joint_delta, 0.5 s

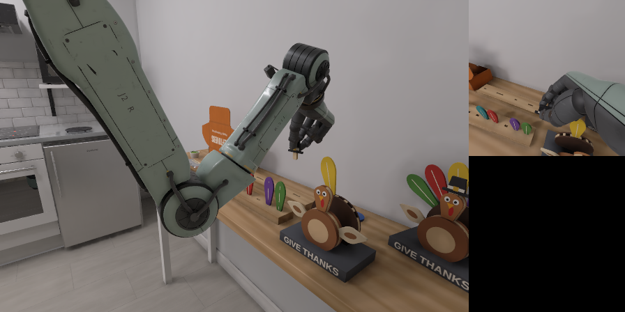R joints 24 16 125 28 -101 13, 592 -75 263, 13 42 -90, 97 -23 3, 2, tips 20 46 149, 31 68 150, 8 66 150, -13 51 67. Torso joints 733. Base. Camera -39 -408 429, 71 64 -28, 67 -74 0

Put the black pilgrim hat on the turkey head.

R658507490594443401498t501510497i498496498m500495498r500500500 B500500500
